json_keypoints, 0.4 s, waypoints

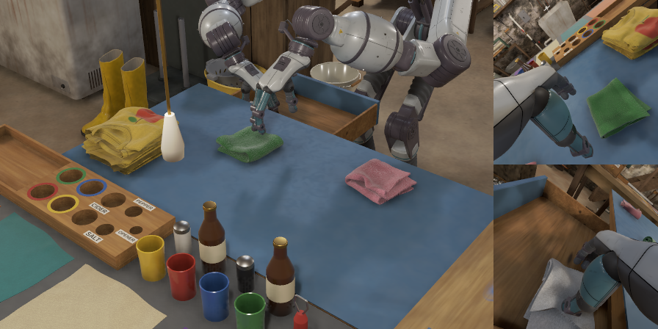R 745 -79 735, 0 1 -100, 2 100 1, 80, tips 21 7 153, 30 107 155, 6 107 155. L 985 178 917, 0 1 -100, -100 8 0, 110, tips 21 7 153, 30 -123 155, 6 -123 154. Base. Camera 2213 1158 1805, -63 -55 -55, -65 76 -3
{"right": {"points": [744.8, -80.5, 855.1, 744.1, -129.1, 734.6, 745.8, -29.4, 735.6], "thumb": [21.0, 6.6, 153.2], "index": [30.2, 106.6, 155.0], "middle": [5.8, 106.7, 154.8]}, "left": {"points": [984.8, 176.8, 1037.3, 919.7, 182.9, 917.4, 1049.6, 172.2, 917.2], "thumb": [21.1, 7.5, 153.0], "index": [30.0, -123.2, 154.7], "middle": [5.9, -123.3, 154.4]}, "base": [0.0, 0.0, 0.000]}

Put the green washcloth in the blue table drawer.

{"right": {"points": [739.6, -81.7, 895.8, 738.1, -129.1, 774.9, 739.8, -29.6, 776.8], "thumb": [20.9, 6.9, 152.7], "index": [30.1, 107.5, 154.9], "middle": [6.3, 106.7, 154.9]}, "left": {"points": [984.2, 176.8, 1037.2, 919.7, 183.0, 917.1, 1049.5, 171.4, 917.4], "thumb": [21.8, 6.9, 153.7], "index": [29.9, -121.5, 154.8], "middle": [5.9, -123.0, 154.3]}, "base": [-0.2, -0.1, 0.000]}
